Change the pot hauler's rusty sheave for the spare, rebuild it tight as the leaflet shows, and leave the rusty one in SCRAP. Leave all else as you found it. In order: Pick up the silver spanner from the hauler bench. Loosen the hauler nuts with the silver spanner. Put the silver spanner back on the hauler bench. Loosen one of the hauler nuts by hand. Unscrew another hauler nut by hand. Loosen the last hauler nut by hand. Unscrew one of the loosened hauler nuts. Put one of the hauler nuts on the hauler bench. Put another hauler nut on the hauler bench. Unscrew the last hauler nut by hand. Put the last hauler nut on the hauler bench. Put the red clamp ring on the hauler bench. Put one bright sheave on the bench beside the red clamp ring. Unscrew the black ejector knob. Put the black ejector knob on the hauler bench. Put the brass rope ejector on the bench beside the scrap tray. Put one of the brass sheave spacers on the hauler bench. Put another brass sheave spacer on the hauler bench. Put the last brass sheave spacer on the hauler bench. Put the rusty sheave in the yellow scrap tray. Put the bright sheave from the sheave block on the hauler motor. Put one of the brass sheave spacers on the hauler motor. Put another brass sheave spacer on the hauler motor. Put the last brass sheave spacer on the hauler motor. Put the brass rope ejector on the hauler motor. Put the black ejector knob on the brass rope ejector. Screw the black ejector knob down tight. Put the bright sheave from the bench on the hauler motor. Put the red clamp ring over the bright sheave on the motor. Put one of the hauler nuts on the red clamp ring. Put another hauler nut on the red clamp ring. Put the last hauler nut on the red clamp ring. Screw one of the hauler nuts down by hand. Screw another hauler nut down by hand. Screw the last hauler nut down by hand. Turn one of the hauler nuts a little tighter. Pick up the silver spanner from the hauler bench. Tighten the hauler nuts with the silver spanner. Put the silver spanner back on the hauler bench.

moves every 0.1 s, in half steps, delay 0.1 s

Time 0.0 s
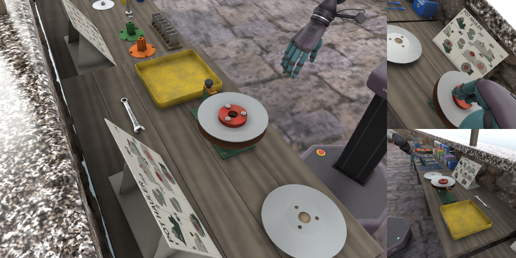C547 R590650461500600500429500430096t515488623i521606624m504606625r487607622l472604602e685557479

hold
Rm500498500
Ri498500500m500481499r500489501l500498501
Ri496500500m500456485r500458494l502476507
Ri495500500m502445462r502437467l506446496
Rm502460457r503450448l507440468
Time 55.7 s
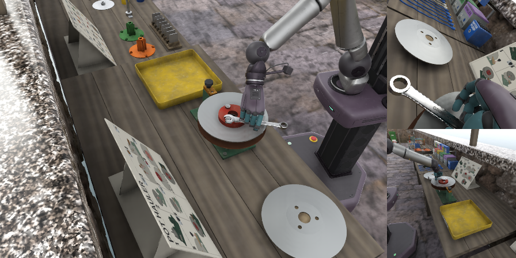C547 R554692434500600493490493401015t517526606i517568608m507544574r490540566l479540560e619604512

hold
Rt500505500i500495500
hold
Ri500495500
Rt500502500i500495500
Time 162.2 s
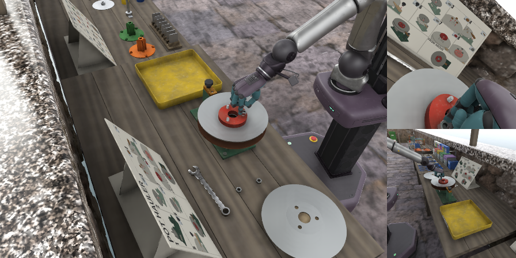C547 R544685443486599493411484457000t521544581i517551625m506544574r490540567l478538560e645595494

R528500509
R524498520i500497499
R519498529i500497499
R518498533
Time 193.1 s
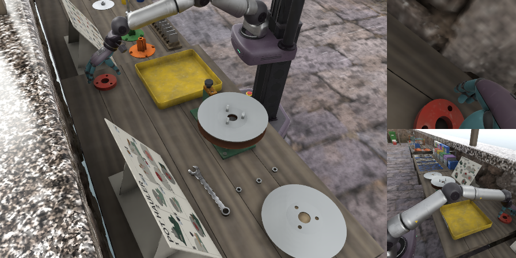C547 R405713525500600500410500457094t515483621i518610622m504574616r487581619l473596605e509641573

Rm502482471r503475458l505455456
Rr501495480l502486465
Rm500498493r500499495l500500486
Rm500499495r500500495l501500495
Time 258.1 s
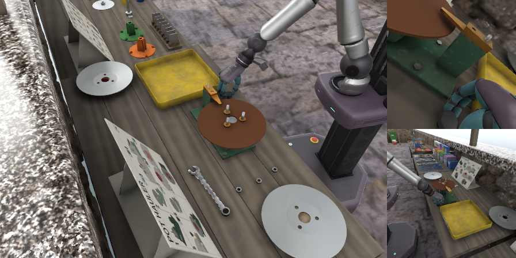C547 R540716504500600500410500457029t515524624i524569625m506568625r490543556l478541551e626604531

Rt500490500i500511500m500511500r500500503l500499501
Rt500492500i500507500m500508500r500499504l501498505
Rt500495500i500503500m500504500r500498507l500499504
Rt500499500r500499504l500499503
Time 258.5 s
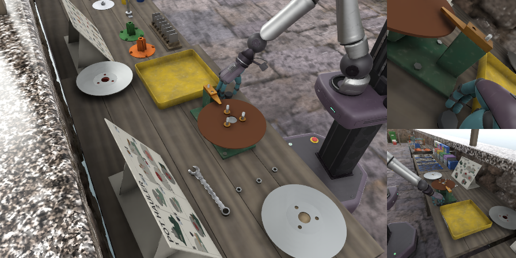C547 R540717504500600500409500457046t515517624i524578625m506577625r490542558l478540553e626604531

Rt500501500r499501503l500500502
R502496502r500500502
R502478502r500500502l501500502
R502454502
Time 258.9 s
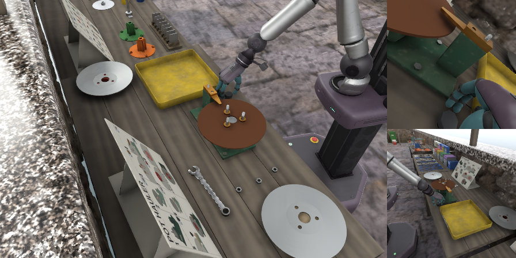C547 R540717504500600500409500457046t515516624i524577625m506577625r490542563l478540557e626604531

R502424500r500499501l500500502
R502398500r500499501
R502380500r500499501
R500368498500498500500
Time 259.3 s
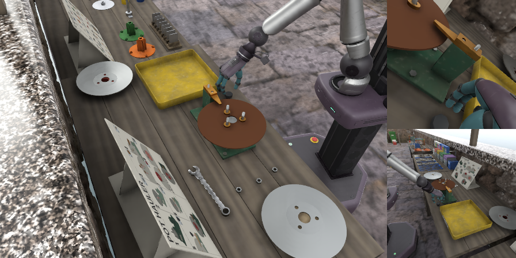C547 R540708504500600500409500457046t515516624i524577625m506577625r490541565l478540559e632600528

R494366491r500500501
R482372479
R460396454
R437426432
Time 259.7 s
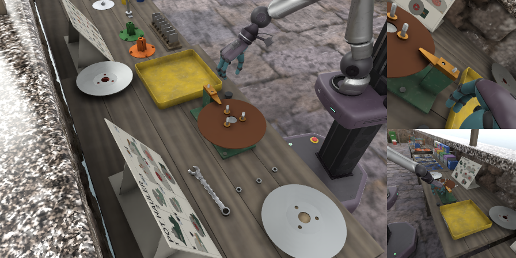C547 R538685502500600500410500457046t515516624i524577625m506577625r490540566l478540559e642596519

R420458414
R413482405500498500500
R418504411
R430520423
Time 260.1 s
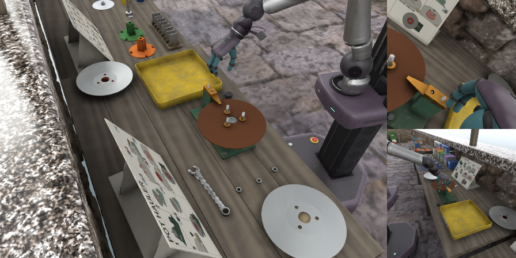C547 R526678489501600500410500456046t515516624i524577625m506577625r490540566l478540559e630599518

R452534447
R475540472
R492532489
hold
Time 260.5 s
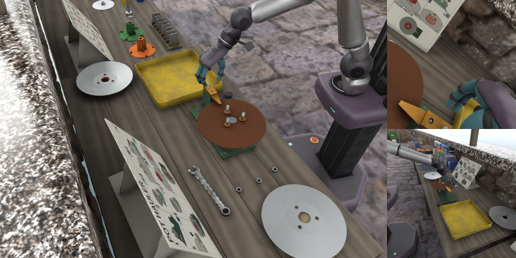C547 R518683481501600500410501456046t515516624i524577625m506577625r490540566l478540559e623602516

hold
R502502502
hold
hold
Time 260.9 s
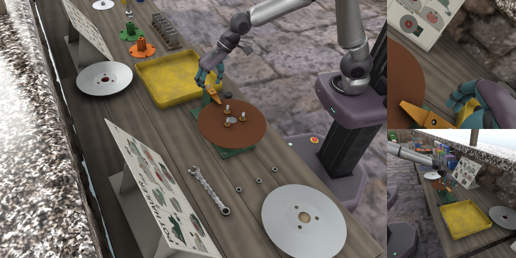C547 R518685481500600500410500456046t515516624i524577625m506577625r490540566l478540559e622602516

R500516502
R500532502
R500544502
R500540502
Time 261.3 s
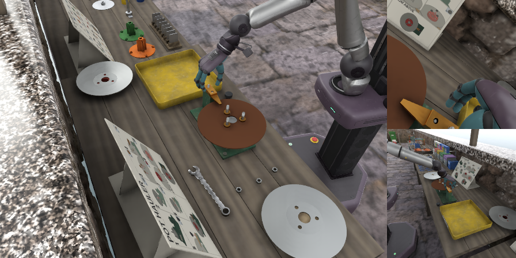C547 R518689481500600500410500456046t515516624i524577625m506577625r490540566l478540559e621603516

R502526502500500502500
R502514502
hold
hold
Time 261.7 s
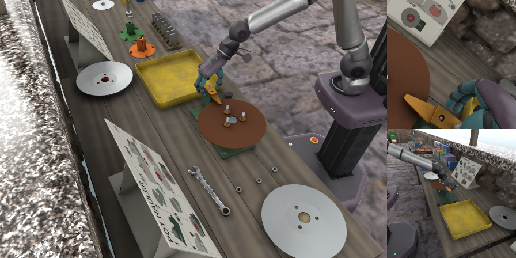C547 R518692481500600500410500456046t515516624i524577625m506577625r490540566l478540559e620604516

hold
Rt500506500i500494500m500494500
Rt500512500i500488500m500488500
Rt500511500i500489500m500488500
Rt500503500i500498500m500498500
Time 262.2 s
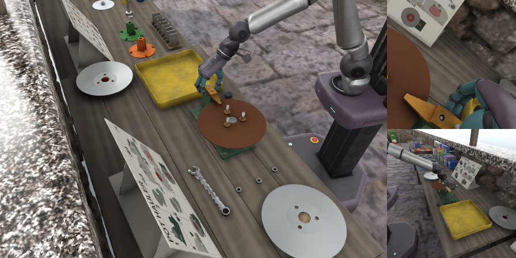C547 R518692481500600500410500456030t515524624i524569625m506569625r490540566l478540559e620604516

Rt502517495i499494498m500494497r500500498l501500499
Rt504535485i498485494m499486492r500500497l501500497
Rt506545475i497478491m499479489
Rt506543477r500500497l501500498
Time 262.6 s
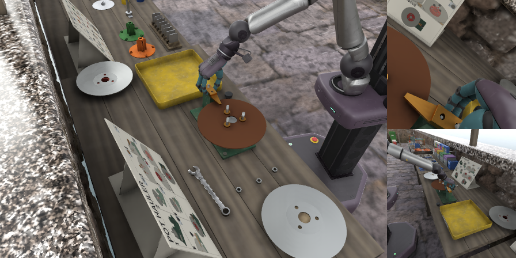C547 R518693481500600500410500456022t515528623i524565624m506566624r490540564l479540557e620604517

Rt506545475i497476491m499478490r500500497l500500498
Rr500500497l500500498
Ri496477491r500500497l500500498
Rt505542478i495480492m497480491r500500497l500501498
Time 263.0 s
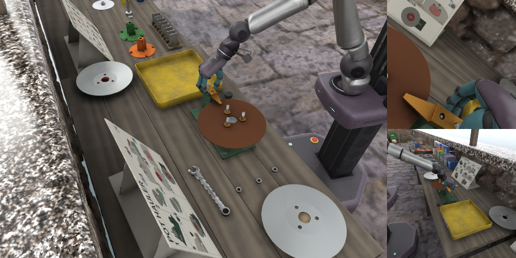C547 R518693482500600500410500456021t515528624i526564624m508565624r490540561l479540555e620604517

Rt504537483i495483494m497483493l500501498
Rt504532486i497485495m497485494r500501498l500501498
Rt503530488i498486496m498487495l500501498
Rt503528489i498487496m499488495r499501499
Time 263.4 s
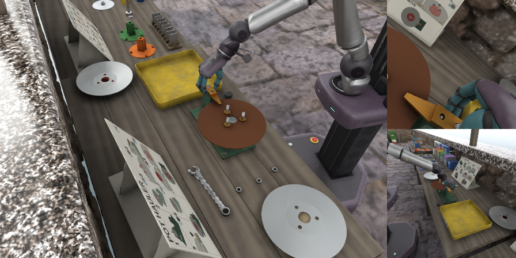C547 R518692481500600500410500456022t515528624i524565625m506565624r491541557l478541551e620604516

Rt503527490r499501499
R500496500t503526490i498488496
R500486500t503529489i499486496m499487495r500501499
R500472500t504533486i498484494m499485494r500502499
R500460500t504534485
R500452500
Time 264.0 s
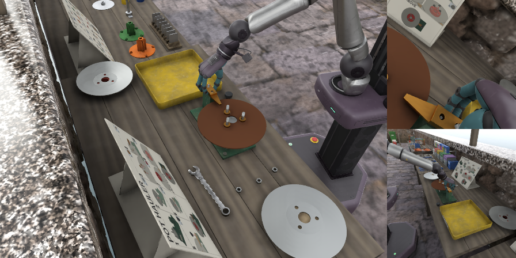C547 R518692481500600500410500456022t515528624i524565625m506565624r490542556l478542551e620604516

R500446500t504534486
R498444498500502500500
R475442494500504500500
R448448491500506500500t503535485i499483494m500485493
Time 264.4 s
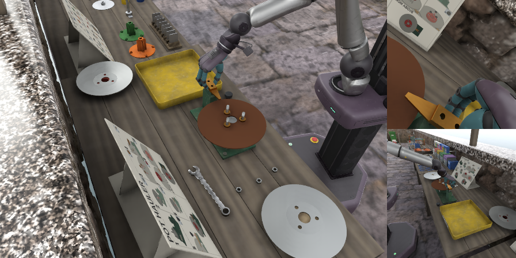C547 R518683481500600500410500456022t516528624i523565625m505565624r490543556l478542551e623602515

R410460485500506500500
R384476484500508500500
R369488480498508500500
R362496479500508500500t503534485
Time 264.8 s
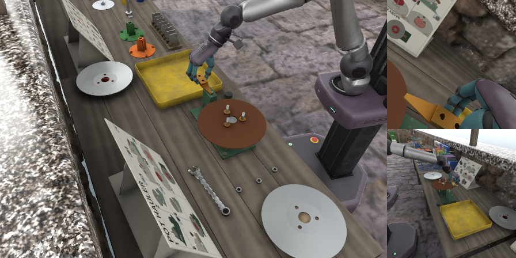C547 R507678479500600500409500459022t515528624i524565625m506565624r490543556l478542551e615606513

R366512478498508500500
R375534479500508502500t503533486i497484494
R404570484500508502500
R435600489500508502500
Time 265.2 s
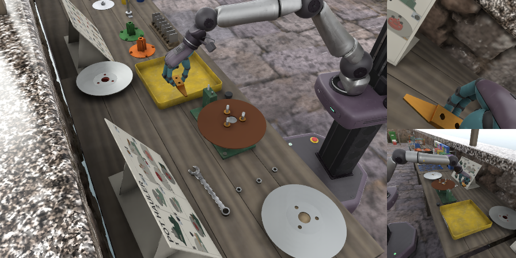C547 R486679476501600500407501463022t515528624i524565625m506565624r490543556l478542551e596622508

R467622496498510502500
R486632498498508502500t504534485i498483494
R496628503500508502500
R502618502500506500500
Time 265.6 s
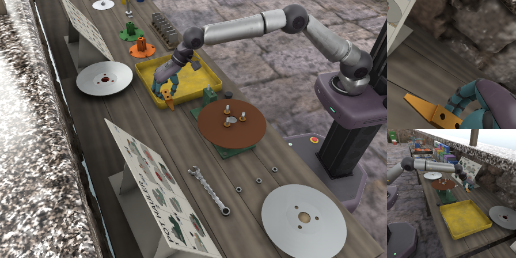C547 R477696475500600500406500467022t515528624i523565625m506565624r490543556l478542551e588633505

R502594502
R502574502500504500500
R502556500
R502544500
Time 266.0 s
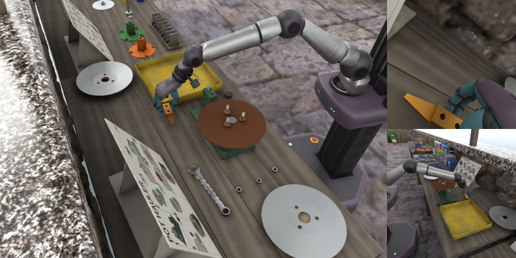C547 R477713475500600500405500469022t515528624i523565625m506565624r490543556l478542551e586637505

R502526500
hold
hold
hold
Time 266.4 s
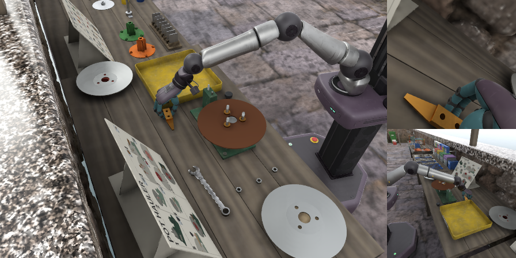C547 R477719475500600500405500470022t515528624i523565625m506565624r490543556l478542551e585639504

hold
R502500502t502518494i499491497m500492497
Rt500501500i500499500m500499500
Rt500498500i500502500m500502500
R502498500t500497500i500504500m500504500
Rt500490500i500511500m500511500r500499502l500499501
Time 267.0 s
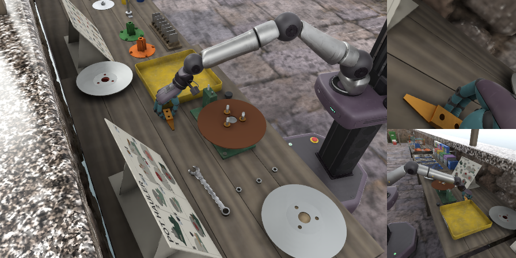C547 R477719475500600500405500470025t515526624i523566625m506567625r490543556l478542551e585639504

R502498500t500488500i500511500m500510500r500500504l501497503
Rt500493500i500506500m500506500r500499505l501498505
Rr500499503l500499503
Rr500497504l500500502
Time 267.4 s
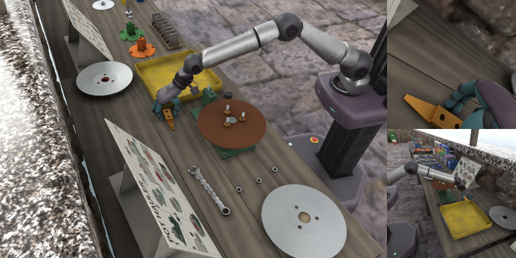C547 R477719475500600500405500470046t515516624i523577625m506577625r490543560l479539554e585639504

Rr500498504l500501503
R502492502
R502478502r500500502l500500503
R502466502r500500502
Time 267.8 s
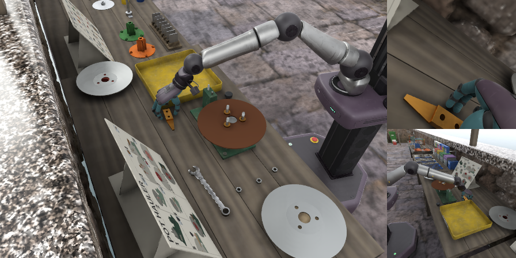C547 R477719475500600500405500470046t515516624i523577625m506577625r490540565l478540558e585639504

R502456502
R502460500l501500501
hold
hold
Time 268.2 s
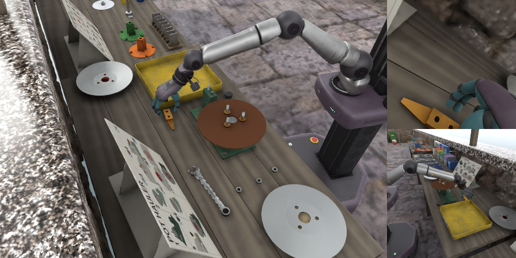C547 R477713475500600500405500470046t515516624i523577625m506577625r490540566l479539560e586637504

hold
hold
Ri500501500
Rt500497501i499505501m500496499
Rt500489502i497514502m499480488
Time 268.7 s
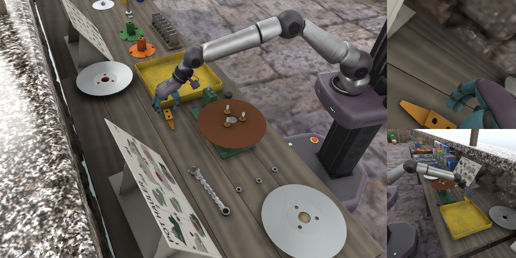C547 R477713475500600500405500470046t515516624i523577625m506577625r490540566l479539560e586637504

Rt500480500i494522500m499472472
Rt500477498i494522497m500474458
Rt500483498i495514497m501487465
Rm501496483
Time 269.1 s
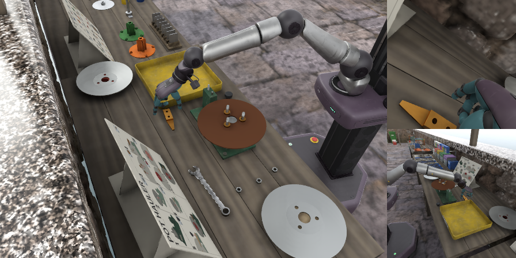C547 R477713475500600500405500470065t515493624i517602625m506545587r490540566l479539560e586637504

Rm500499494
Rm500500496
R502494502t500510502i499494502m500500497
R502474502t501516501i500488502
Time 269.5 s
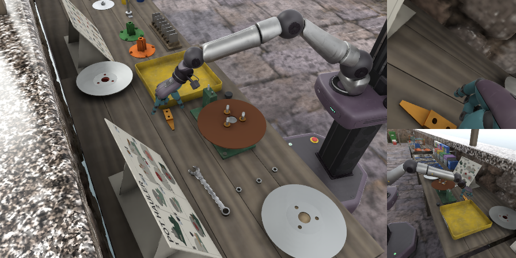C547 R477713475500600500405500470069t515490624i515604624m506544575r490540566l479539560e586637504

R502448502t501514499i500488501
R500412502500498502500t500510494i500489496
R502384500498496502500t500510488i500490490
R510366498498494502500t500511485i501487483
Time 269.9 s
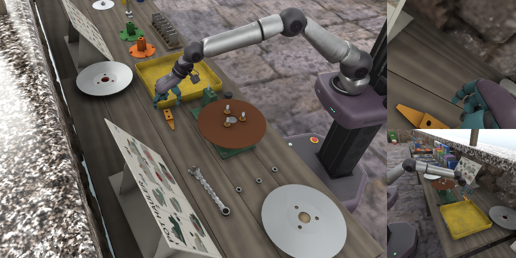C547 R477702475500600500405500470041t515509619i515586621m506543575r490540566l479539560e588633504

R523362494498494500500t501511488i501489486
R556380482500494500500t500505493i501490492e550434510
R590408468500492500500t500506497i500497498
R620446455i500498500
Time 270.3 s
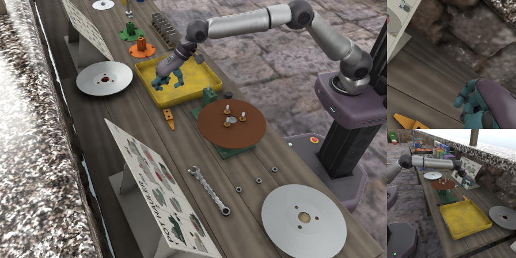C547 R481685473499600499406499467025t516519607i516574607m506543575r490540566l479539560e592628505

R636472450500494502500t501512497i501491497m500500497r500501498l500500498
R643490447500494500500t501501500i501496499m500500499r500500499l500500499
R645498447500494500500t501510497i502488495m500500498r500500498l500500498
R645500447500494500500t500496502i499504502m500500502r500500501l500500501
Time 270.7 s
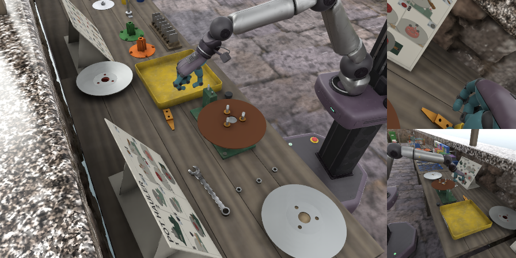C547 R504680464498600499407498463013t517527605i518566605m506543573r490540565l479539558e611609505

R643500447500494500500
R637502450500494500500t500493502
R624508456500494500500
R592522468
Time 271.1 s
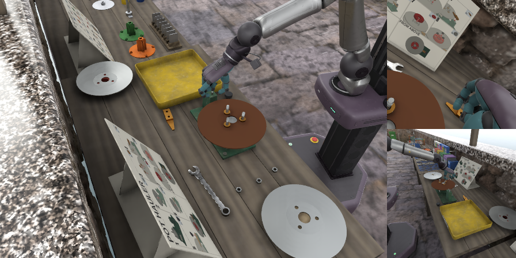C547 R525680456498600499408498460020t517522607i517572608m506543575r490540566l479539559e627600503

R556534482
R525530494
R510520498
R504506501498498500500
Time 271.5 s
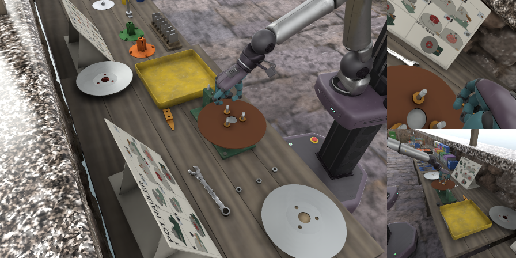C547 R531684453498600500409498460021t517522607i517572608m506543575r490540566l479539560e630598503

hold
R502498502
R500498502500500500500
hold
hold
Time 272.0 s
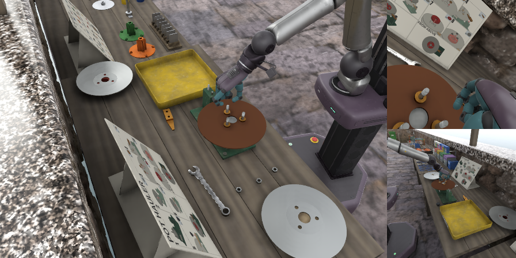C547 R532685453498600499409498459021t517522607i517572608m506543575r490540566l479539560e630599503

R500516502
R500534502
R500552502
R500556502500500498500
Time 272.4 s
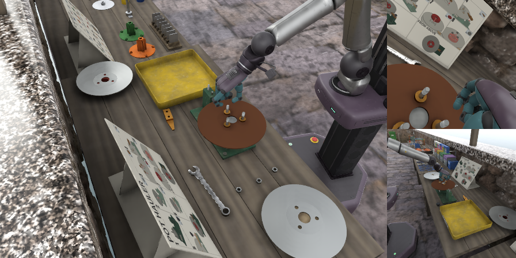C547 R531688453498600499409498459021t517522607i517572608m506543575r490540566l479539560e628599502

R502552502
R502542502
R502528502
hold
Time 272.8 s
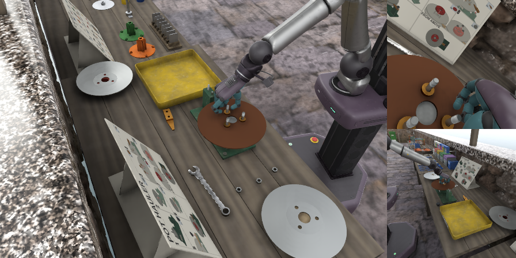C547 R532696453499600499409499459021t517522607i517572608m506543575r490540566l479539560e625601502

hold
hold
Rt500505500i500495500
hold
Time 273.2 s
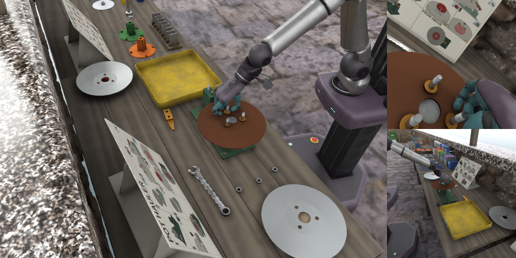C547 R532697453499600499409498459019t517523606i517571608m506543575r490540566l479539560e625601501

Ri501495500
Ri501495500
Ri501495500
Rt500502500i500495500
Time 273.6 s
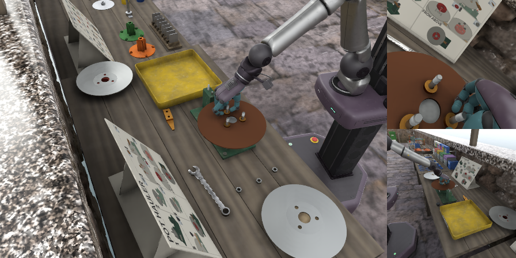C547 R532697453499600499409499459013t517526606i518565607m506543575r490540566l479539560e625601501

Rt500501500i500495500
Rt501500500i499500500
Rt501503499i501498499m500500499r500500499l500500499
Rt501506498i501495498m500500497r500500497l500500497
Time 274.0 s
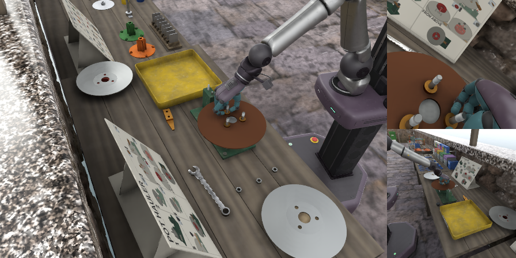C547 R532697453499600499409498459010t517527606i518562607m506543574r490540566l479539559e625601501

Rt500507498i501493497l501500497
Rm500500497r500500497
Rm500500497r500500497l501501498
Rm500500497l500500498
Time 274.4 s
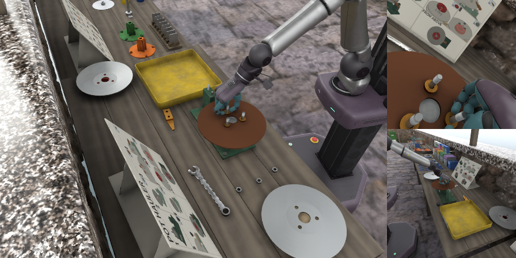C547 R532697453499600499409499459009t517529606i518562607m506544570r490540562l479540556e625601502

Rt500505497m500500497r500500497l500500498
Rm500500497r500500497l500500498
hold
Rm500500497r500501497l500501498
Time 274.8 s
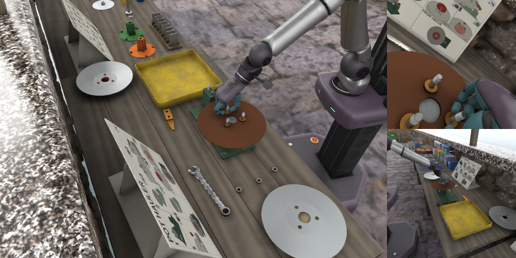C547 R532697453499600499409499459008t517529606i518562608m506544567r490540559l479540553e625601502

hold
hold
R500488500m500501498r499501499l500501499
R500474500
R500460500
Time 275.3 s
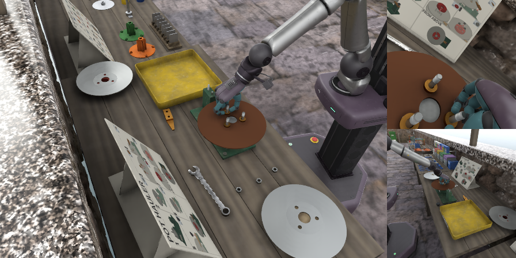C547 R532697453499600499409499459008t517529607i518562608m506544564r490541557l478541552e625601502

R500452500500500502500r500502499
R500450500
R500450498
R501442496500498500500
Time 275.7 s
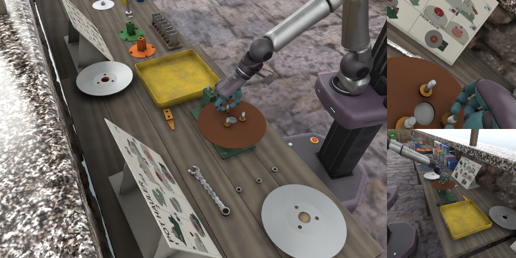C547 R532691453499600499409499459008t517530607i518561607m506545563r490543556l478542551e628600502

R502438487
R511446456500494500500
R519462420500494500500
R529478385500492500500
